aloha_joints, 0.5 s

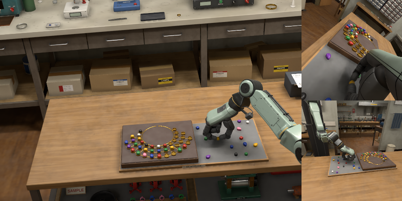R joints -5 23 84 30 -86 -54, 646 163 27, 0 0 -100, 47 88 0, 0, tips 22 43 128, 24 69 130, 8 53 83, -13 48 74. Torso joints 699. Camera -637 890 1216, 78 -28 -56, -38 -92 -7
[-0.087, 0.395, 1.472, 0.532, -1.495, -0.938, 0.00, 0.022, 0.043, 0.128, 0.024, 0.069, 0.130, 0.008, 0.053, 0.083, -0.013, 0.048, 0.074, 0.699]

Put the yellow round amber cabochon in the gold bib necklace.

[-0.331, 0.475, 1.415, 0.134, -1.257, -0.207, 0.00, 0.023, 0.052, 0.125, 0.026, 0.060, 0.126, 0.008, 0.054, 0.076, -0.013, 0.050, 0.068, 0.699]
